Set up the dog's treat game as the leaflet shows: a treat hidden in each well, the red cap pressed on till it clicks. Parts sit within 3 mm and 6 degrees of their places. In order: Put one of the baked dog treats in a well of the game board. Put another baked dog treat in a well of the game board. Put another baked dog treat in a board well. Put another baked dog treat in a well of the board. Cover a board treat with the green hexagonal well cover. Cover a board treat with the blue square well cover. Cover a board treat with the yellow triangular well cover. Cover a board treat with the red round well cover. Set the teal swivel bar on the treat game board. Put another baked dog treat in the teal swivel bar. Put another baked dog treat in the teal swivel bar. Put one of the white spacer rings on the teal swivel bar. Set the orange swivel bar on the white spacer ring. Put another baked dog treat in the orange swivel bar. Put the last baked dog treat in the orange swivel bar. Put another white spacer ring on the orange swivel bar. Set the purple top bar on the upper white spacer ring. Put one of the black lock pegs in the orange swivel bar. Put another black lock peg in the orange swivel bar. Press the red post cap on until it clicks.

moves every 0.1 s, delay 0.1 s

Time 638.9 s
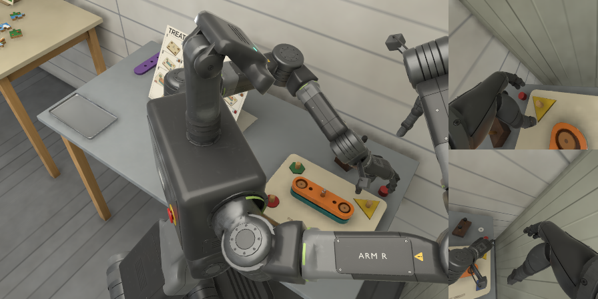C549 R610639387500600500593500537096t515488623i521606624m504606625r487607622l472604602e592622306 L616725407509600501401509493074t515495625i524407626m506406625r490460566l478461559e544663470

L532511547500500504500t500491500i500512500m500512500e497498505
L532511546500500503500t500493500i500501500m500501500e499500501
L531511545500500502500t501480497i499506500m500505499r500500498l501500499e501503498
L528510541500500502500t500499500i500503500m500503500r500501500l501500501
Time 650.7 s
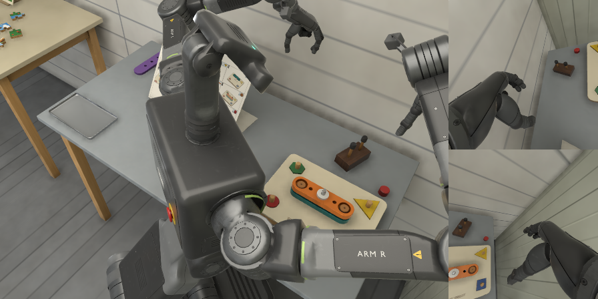C549 R610639388500600500593500537096t515488623i521606624m504606625r487607622l472604602e592622306 L562666496500600500400500492067t515494624i524413625m507412625r490460566l478461559e466645506

hold
L501498497
hold
hold
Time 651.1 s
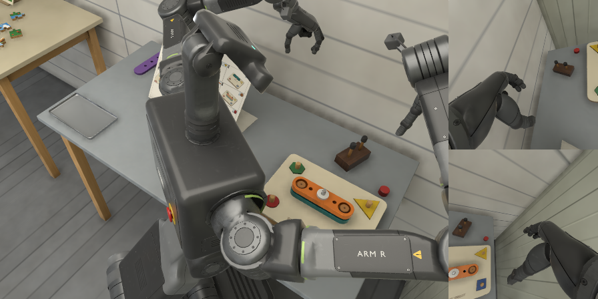C549 R610639388500600500593500537096t515488623i521606624m504606625r487607622l472604602e592622306 L562666495500600500400500492067t515494624i524413625m507412625r490460566l478461559e466645506

hold
B499502500
B496507501
B491514502
B487522502
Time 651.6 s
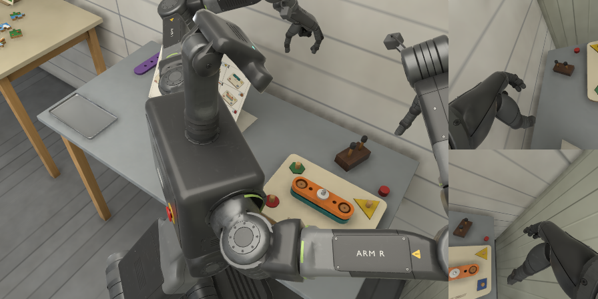C549 R609639389500600500593500537096t515488623i521606624m504606625r487607622l472604602e591622307 L561665496500600500400500492067t515494624i524413625m507412625r490460566l478461559e465645507

B482530503
B478537504
B474542505
B471548505
